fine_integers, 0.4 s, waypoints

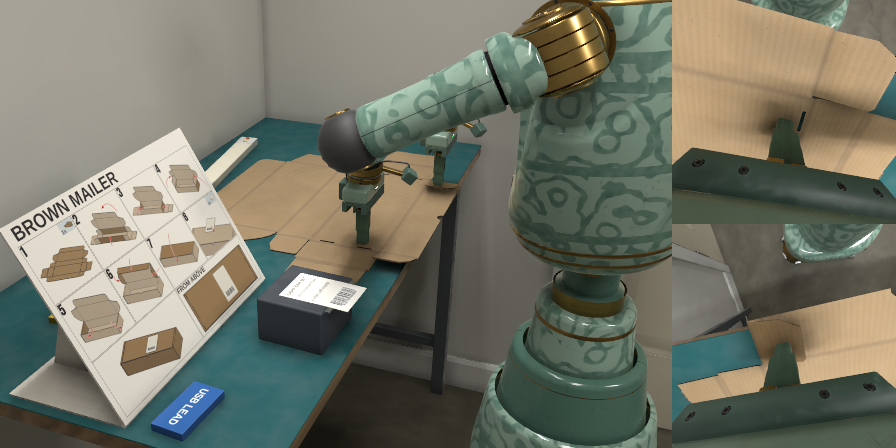R 387 -270 26, 1 0 -100, -12 99 0, 0. L 420 52 15, 0 0 -100, -11 99 0, 0. Base. Camera -146 1273 688, 41 -80 -43, -89 -46 1
38654,-27049,2557,-1883,31220,13,0,42047,5162,1487,1711,-31355,-36,0,0,0,0

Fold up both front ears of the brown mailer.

38772,-27755,5702,-1895,31227,42,32,42028,5248,750,1702,-31331,-57,32,0,6,5
